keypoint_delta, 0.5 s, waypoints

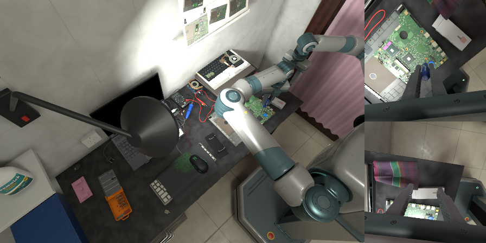R 546 984 787, 0 100 0, 64 0 -77, 61. L 416 1011 648, 0 100 0, 100 0 9, 20. Base. Camera 1131, -5 88 47, 100 5 0

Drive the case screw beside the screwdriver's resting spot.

R500500500 L499501497465500516534500484
